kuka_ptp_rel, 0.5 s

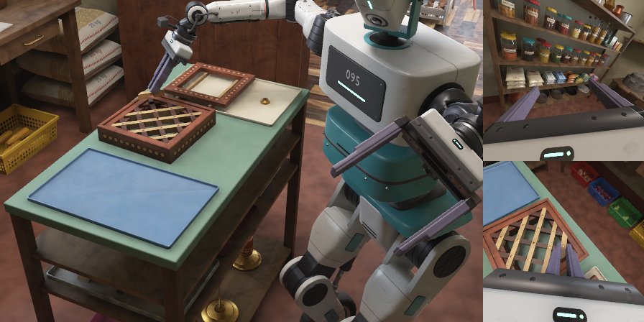R joints 109 113 -110 94 -90 56 -14, 376 -654 102, 54 -5 -84, -10 -100 0, 13. L joints 15 64 46 138 66 -93 -124, 424 425 440, 95 8 -29, 20 -88 44, 128. Torso joints 306. Base. Camera 885 931 967, -38 -73 -57, -89 45 1

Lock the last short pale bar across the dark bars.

R: PTP_REL {A1 -0.93, A2 -0.12, A3 -2.00, A4 -0.62, A5 -1.39, A6 -3.27, A7 3.15}
R: GRIP(0.0)
